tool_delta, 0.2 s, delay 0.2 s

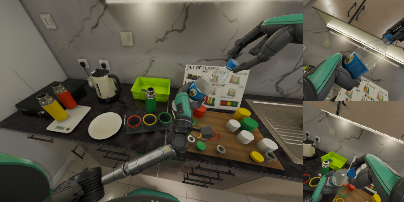R 225 108 271, -33 89 31, 5 -31 95, 24, tips 15 27 124, 24 66 126, 6 66 126, -10 42 56, -22 42 51. L 189 250 335, 76 -1 65, 54 57 -63, 38, tips 19 -21 123, 20 -78 124, 3 -70 128, -13 -73 121, -28 -77 109. Base. Head 10 40. Camera 552, 0 67 74, 100 1 0

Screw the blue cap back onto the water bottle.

R501502501500500599485t502515496i499492498m500493497r500501500l500500500 L499500500500500500485t501457484i500517498m502521491r500504499l501502500 B500500500
